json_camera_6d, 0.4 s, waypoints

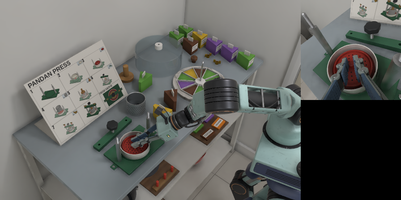R -58 173 1325, -82 45 37, -6 -70 71, 15. Base. Camera 1941, 0 -72 -69
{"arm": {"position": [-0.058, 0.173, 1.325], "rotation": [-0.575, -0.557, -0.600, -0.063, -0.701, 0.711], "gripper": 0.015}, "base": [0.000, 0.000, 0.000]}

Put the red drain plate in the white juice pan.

{"arm": {"position": [-0.057, 0.174, 1.325], "rotation": [-0.575, -0.556, -0.600, -0.063, -0.701, 0.711], "gripper": 0.027}, "base": [0.000, 0.000, 0.000]}
